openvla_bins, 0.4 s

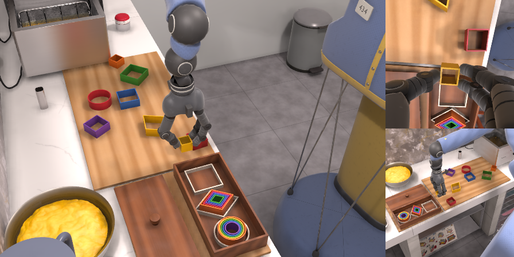R -21 29 1246, 3 73 69, 93 -28 25, 30, tips 0 -27 177, 15 26 178, -15 25 178. Base. Camera 958, 0 -75 -67

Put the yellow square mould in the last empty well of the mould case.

162 170 99 129 127 127 25 128 128 128 128 128 128 128 128 128 128 128 128
